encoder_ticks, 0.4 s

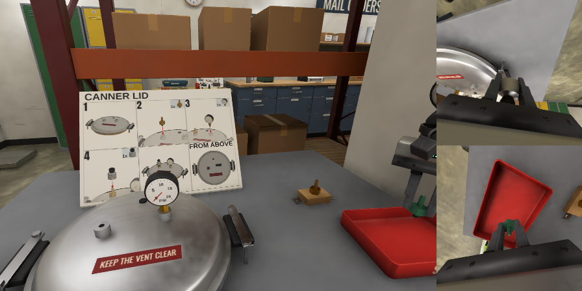R joints 116 86 -95 98 -85 111 -105, 354 -477 86, 0 0 -100, 88 47 0, 21. L joints -24 97 52 133 -76 78 -158, 360 265 120, 44 -24 -87, 48 88 0, 33. Torso joints 239. Base. Head -15 21. Camera 130 -25 333, 90 -25 -35, -27 -96 0
3371,3022,970,3161,1080,3313,856,21,1780,3147,2642,3561,1179,2936,247,33,239,0,0,2048,1873,2282

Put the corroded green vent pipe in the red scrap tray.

3328,3045,950,3189,1065,3251,855,0,1780,3147,2643,3561,1180,2937,247,0,239,0,0,2048,1873,2282
